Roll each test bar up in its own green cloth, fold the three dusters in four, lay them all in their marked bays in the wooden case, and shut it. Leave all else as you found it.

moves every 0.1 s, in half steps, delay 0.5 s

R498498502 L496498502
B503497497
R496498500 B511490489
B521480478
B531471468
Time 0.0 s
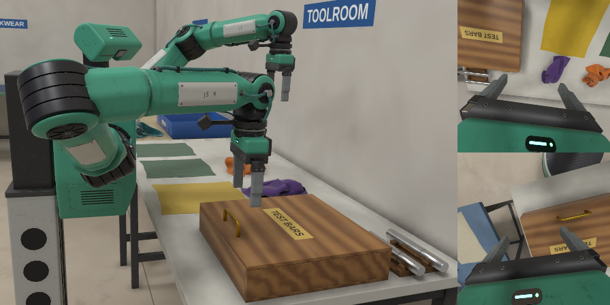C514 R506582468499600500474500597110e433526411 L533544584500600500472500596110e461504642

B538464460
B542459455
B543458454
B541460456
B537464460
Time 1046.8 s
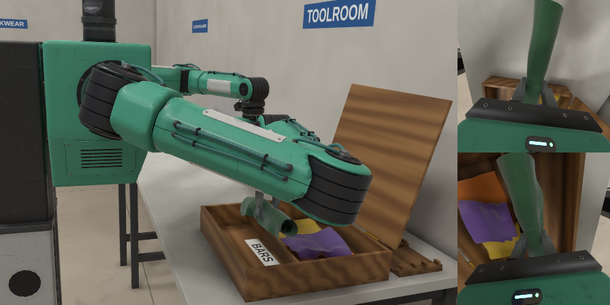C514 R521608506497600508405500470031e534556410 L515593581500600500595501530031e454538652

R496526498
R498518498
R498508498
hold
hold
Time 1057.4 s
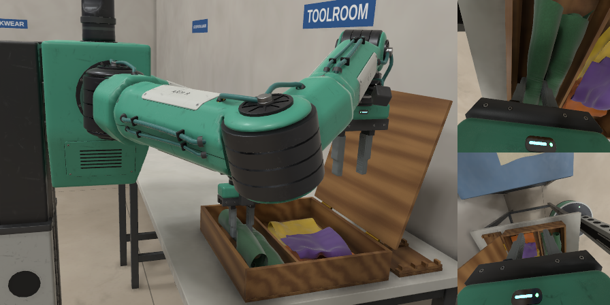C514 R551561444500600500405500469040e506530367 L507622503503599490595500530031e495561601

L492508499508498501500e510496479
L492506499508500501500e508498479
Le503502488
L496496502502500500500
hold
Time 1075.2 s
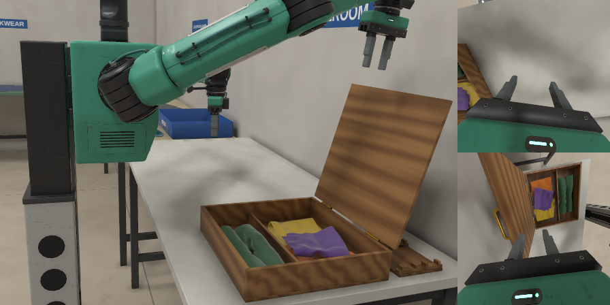C514 R586517533487599496406486470037e528485472 L486581621500600500503500600070e442537702

R559514507501500494500
R547516504
R534516503
R526514502
R512508501
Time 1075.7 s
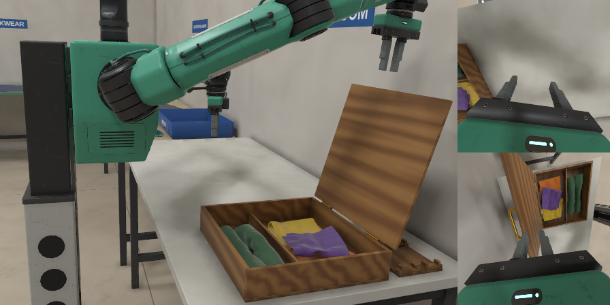C514 R598519535491600497405491470024e530487479 L486581621500600500503500600070e442537702

hold
hold
hold
hold
hold
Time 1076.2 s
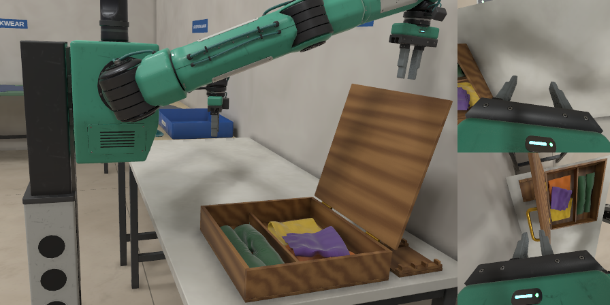C514 R610523536493600498405492470024e533492494 L486581621500600500503500600070e442537702

R498500498
R498500496
R496500496
hold
hold
hold
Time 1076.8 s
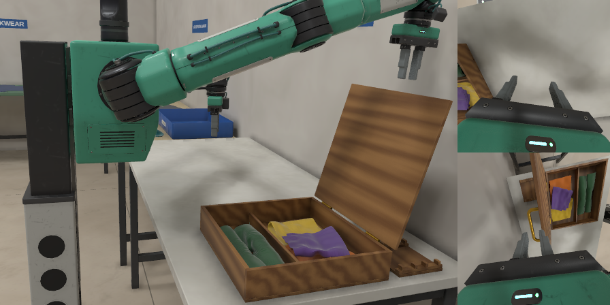C514 R610523536493600497405493470024e533493494 L486581621500600500503500600070e442537702

R496516498500500502500
R498534498499500506500e504518520
R500546498499500506500
R500548502499498506500
R498552498
R496552498498500504500
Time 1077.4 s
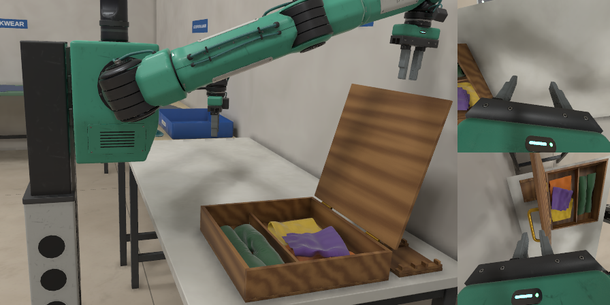C514 R610524536493600497405493470024e534493494 L486581621500600500503500600070e442537702

R496542496
R496532500
R496516498
hold
R496498498
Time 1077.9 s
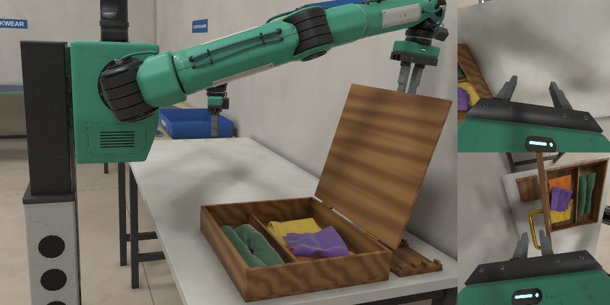C514 R610536537488599496406488469024e536498495 L486581621500600500503500600070e442537702

R496498498500500500488
hold
hold
hold
R498500498500500500488
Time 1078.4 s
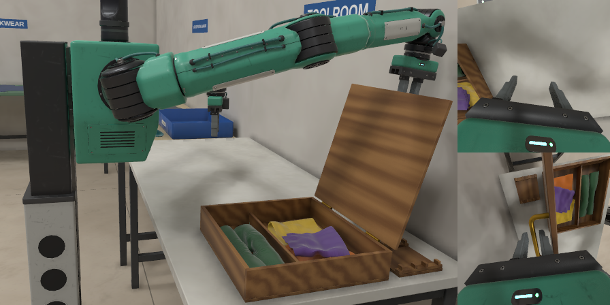C514 R610543537487599496406486470024e537501492 L486581621500600500503500600070e442537702

hold
R498500498
hold
hold
hold
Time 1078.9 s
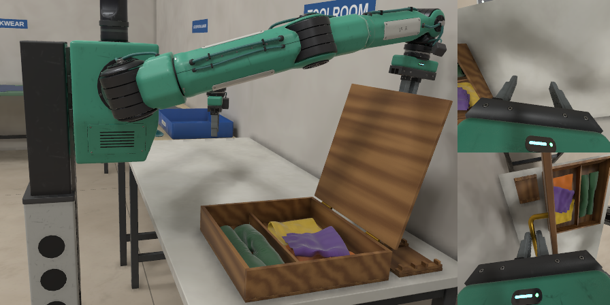C514 R610543537487599496406486470012e537501493 L486581621500600500503500600070e442537702

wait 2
R488496495
R477490492
R465486487e493482463
R455484486
R446482483
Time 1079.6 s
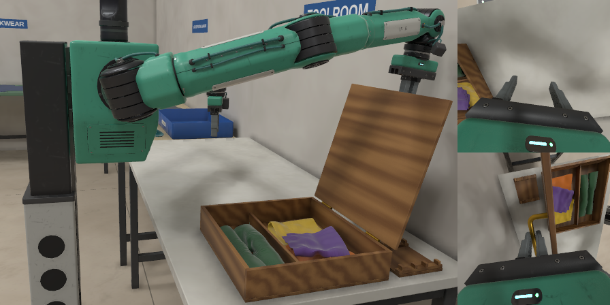C514 R610543537487599495406486470010e537501493 L486581621500600500503500600070e442537702

R442482481
R436484480
R430488478e482486437
R424492477500498504500e481486439
R419496475499498506500e481492445
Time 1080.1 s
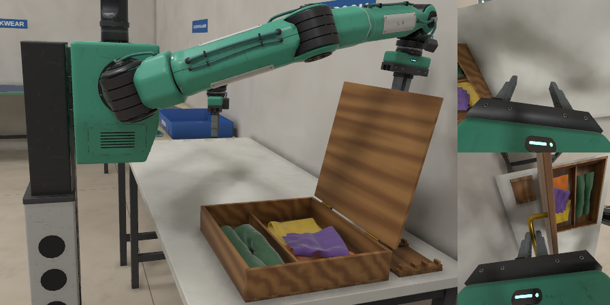C514 R603540534487599496405487470010e535497482 L486581621500600500503500600070e442537702

R417498475497498506500e481500447
R417502475497498506500e481502449
R420506477499498508500e480502452
R420508477499498508500e480504454
R420512477499498506500e480508454
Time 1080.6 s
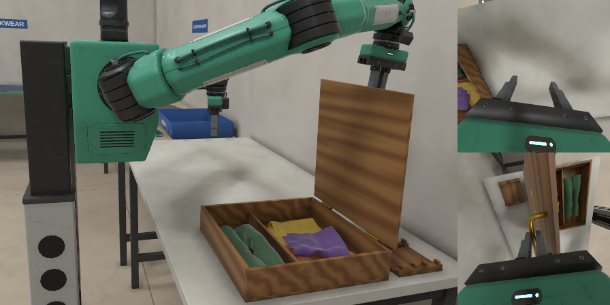C514 R585537528487599496405486470010e530493463 L486581621500600500503500600070e442537702

R420518477499498506500e482512457
R418524477499498506500e480514458
R416530477499498508500e480516458
R424530479499498508500
R438526483499498506500
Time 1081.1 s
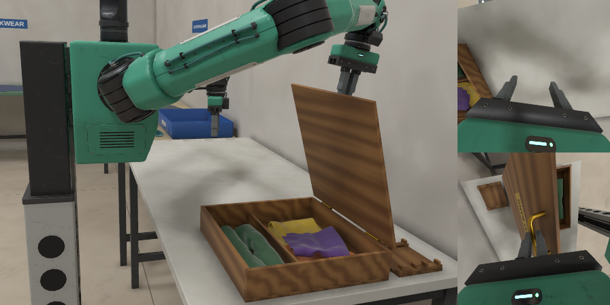C514 R564538521482598494406481471010e523493448 L486581621500600500503500600070e442537702

R463514493
hold
hold
R498496504
R494498503
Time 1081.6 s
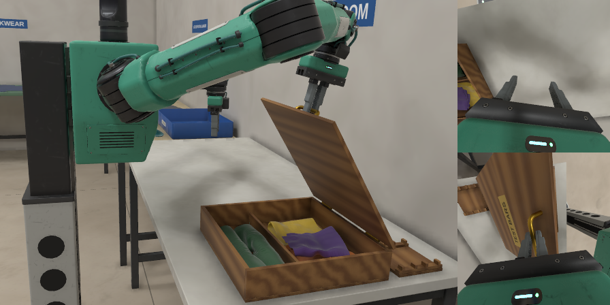C514 R543546514477597493408476471010e517496435 L486581621500600500503500600070e442537702

R476512496498500502500
R453528490498500504500
R438542483498498504500e488518475
R432550482499498506500e486520473
R434554484499500506500e488524475
R440556485499500506500e490526477
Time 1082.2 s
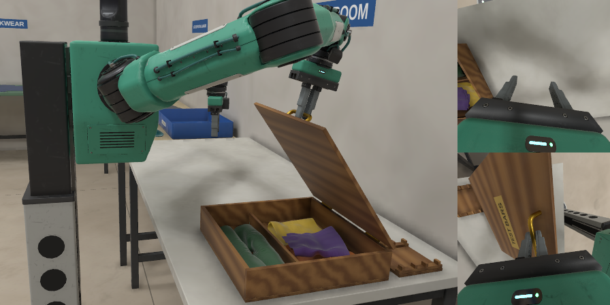C514 R540548513476597492408475471010e516498432 L486581621500600500503500600070e442537702

R447556487499500506500
R449558489499500506500
R455558490499500506500
R459556492
R463556493500500504500
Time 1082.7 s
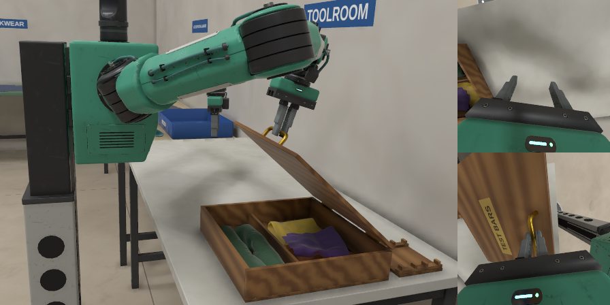C514 R524559508472596490409470471010e512503425 L486581621500600500503500600070e442537702

R467556495501500506500e502518496
R472554497499500506500
R474554496498500504500
R476554498498500504500
R478552498
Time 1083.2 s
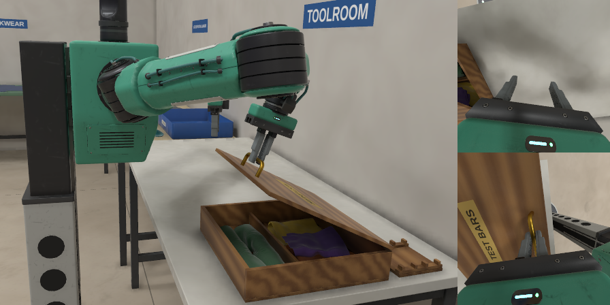C514 R511575504468594489410466471010e510511420 L486581621500600500503500600070e442537702

R482552500500502504500
R482552500501502506500
R486546499e513514515
R488536501498502504500
R492518503
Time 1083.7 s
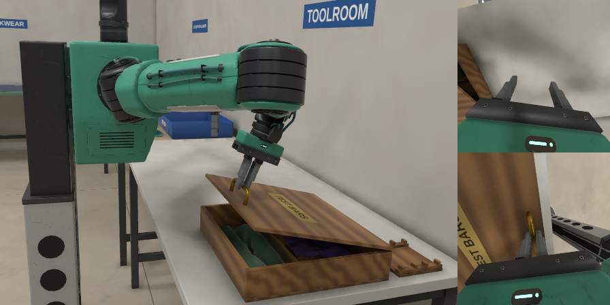C514 R504591502464593488412462471010e511517419 L486581621500600500503500600070e442537702

hold
hold
R494508503
R492518501500500502500
R492520501
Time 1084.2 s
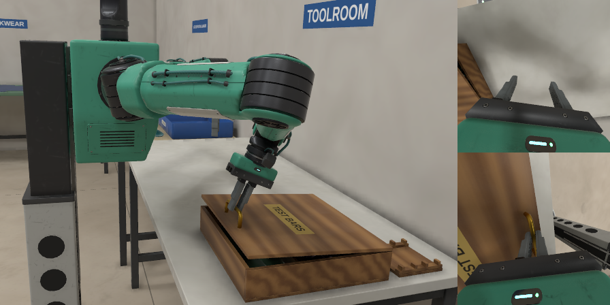C514 R500604501462592487413460472010e513521421 L486581621500600500503500600070e442537702

R494514501
R494508501
R494508501498502502500
hold
hold
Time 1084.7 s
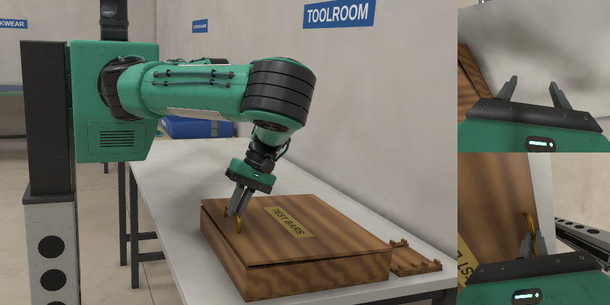C514 R500607500462591487413459472010e513523421 L486581621500600500503500600070e442537702

R496506500500502502510
R496504500500502502512
R498502500500500500500
R502496500500500498510
R502494500
